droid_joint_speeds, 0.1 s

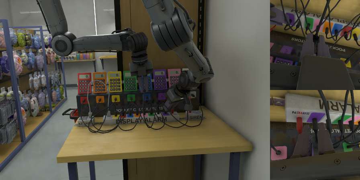R joints 20 15 -33 55 -52 -13 -8, 460 -55 871, 14 67 -73, -98 18 -3, 16. L joints 9 4 -46 93 -55 -93 -28, 346 -13 973, 21 8 -97, -77 62 -12, 10. Torso joints 668. Base. Camera -306 -734 1185, 62 75 -22, 76 -65 -4

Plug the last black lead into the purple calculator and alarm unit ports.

[-0.01, 0.36, -0.04, 0.66, -0.26, -0.42, 0.15, 0.82, 0.05, -0.03, -0.01, -0.06, 0.01, 0.01, -0.01, 1.00, 0.000, 0.000, 0.000, 0.00]
